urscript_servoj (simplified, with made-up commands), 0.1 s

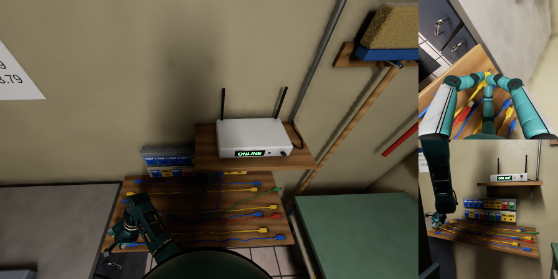R joints -38 14 80 35 -103 4, 340 371 937, 10 68 -73, 87 30 40, 8, tips 0 -16 152, 3 2 150, -14 8 152. Torso joints 834. Base. Camera 110 -2 1733, 68 -2 -73, -3 -100 0
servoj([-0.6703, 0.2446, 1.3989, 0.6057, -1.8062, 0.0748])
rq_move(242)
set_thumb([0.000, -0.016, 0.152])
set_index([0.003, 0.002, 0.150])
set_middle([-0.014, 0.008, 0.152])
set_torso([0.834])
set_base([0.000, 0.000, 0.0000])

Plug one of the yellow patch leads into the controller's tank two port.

servoj([-0.6718, 0.2454, 1.4242, 0.6102, -1.8267, 0.0905])
rq_move(255)
set_thumb([0.000, -0.009, 0.149])
set_index([0.003, 0.001, 0.150])
set_middle([-0.006, 0.002, 0.148])
set_base([0.000, 0.000, 0.0002])
